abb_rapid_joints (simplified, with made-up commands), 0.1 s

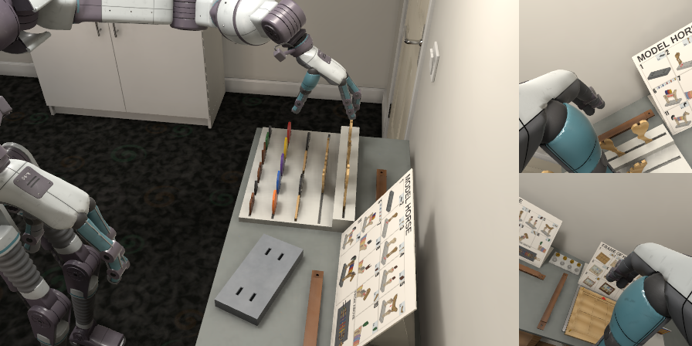R joints 79 78 -41 110 78 -86 28, 600 -479 531, 0 0 -100, 100 0 0, 119, tips 21 -14 152, 30 130 154, 6 130 155. L joints 74 46 -54 93 48 -81 47, 810 291 318, -2 -4 -100, -98 -17 2, 119, tips 21 14 152, 30 -130 154, 6 -130 154. Torso joints 558. Base. Camera 1032 -919 1152, -24 72 -65, 95 30 -2
T_ROB_R: MoveAbsJ [79.2,77.8,-41.1,110.0,77.8,-86.3,27.8], v10, fine, tool0;
T_ROB_R: g_MoveTo 119.0;
T_ROB_R: Set_thumb [21.3,-13.6,151.9];
T_ROB_R: Set_index [29.9,129.6,153.6];
T_ROB_R: Set_middle [5.8,130.3,154.5];
T_ROB_L: MoveAbsJ [74.2,46.3,-54.4,92.5,48.2,-81.0,47.3], v10, fine, tool0;
T_ROB_L: g_MoveTo 119.0;
T_ROB_L: Set_thumb [21.4,13.5,151.9];
T_ROB_L: Set_index [29.9,-129.6,153.6];
T_ROB_L: Set_middle [5.8,-130.1,154.5];
Set_torso [558.4];
Set_base [0.0,0.0,0.0];

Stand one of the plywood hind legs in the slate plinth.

T_ROB_R: MoveAbsJ [79.2,77.9,-41.0,110.1,77.9,-86.2,27.8], v10, fine, tool0;
T_ROB_R: Set_thumb [21.2,-13.5,151.9];
T_ROB_R: Set_index [30.0,129.5,153.6];
T_ROB_R: Set_middle [5.7,130.2,154.5];
T_ROB_L: MoveAbsJ [76.5,44.0,-56.8,92.2,46.3,-80.8,48.6], v300, fine, tool0;
Set_base [0.0,0.1,0.0];
